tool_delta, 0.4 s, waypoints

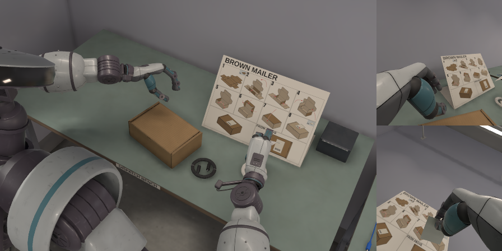R 284 1055 953, 33 47 82, 17 -89 43, 0, tips 21 50 152, 30 66 154, 5 69 153. L -31 1078 1214, 61 77 -18, -61 32 -72, 37, tips 21 -29 153, 29 -87 154, 6 -87 154. Base. Camera 2053, 3 72 69, 100 -3 0

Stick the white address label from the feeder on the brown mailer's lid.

R609495503500497503500t501507498i500493497m501497498 L499500500500500500499t500500500i500500500 B500500500
